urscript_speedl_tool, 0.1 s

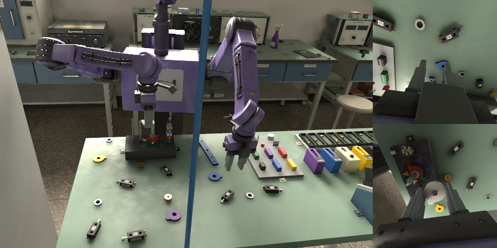R -110 521 899, 0 100 0, 14 -1 -99, 43. L 194 596 756, -4 99 12, -97 -1 -24, 36. Base. Camera 698, 3 51 86, 100 -5 0

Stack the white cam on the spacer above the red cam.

speedl(in_tool([0.033, -0.118, -0.001, 0.00, 0.00, 0.00]), a=5) # right
rq_move(166) # right
speedl(in_tool([0.112, -0.114, 0.148, 0.06, 0.24, 0.15]), a=5) # left
rq_move(158) # left
set_base([0.000, 0.000, 0.00])
